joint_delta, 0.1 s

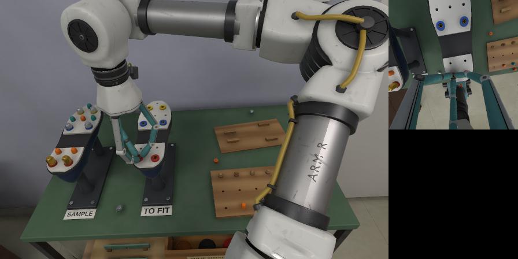R joints 148 31 -100 106 -55 92 22, 464 -25 179, 0 1 -100, -64 -77 0, 7, tips 0 -9 198, 9 5 198, -9 6 199. Torso joints 126. Base. Camera 87 -177 590, 74 3 -67, -2 -100 -6

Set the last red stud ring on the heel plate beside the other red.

R500500500501499499500506t500493500i505502500m496502500 B500500500
